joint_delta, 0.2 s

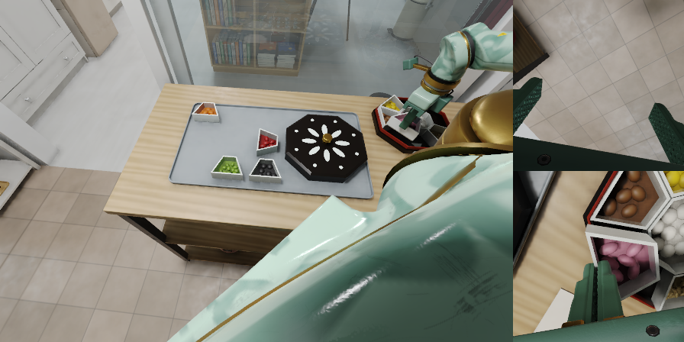R joints 90 115 -107 96 -110 77 -41, 204 -652 85, -1 0 -100, -2 -100 0, 2. L joints 16 85 -20 130 108 -99 72, 342 384 121, 0 0 -100, 0 100 0, 110. Torso joints 287. Base. Camera 139 -45 548, 40 -34 -85, -65 -76 0

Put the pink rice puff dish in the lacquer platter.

R502499495502499494506498 B500500500
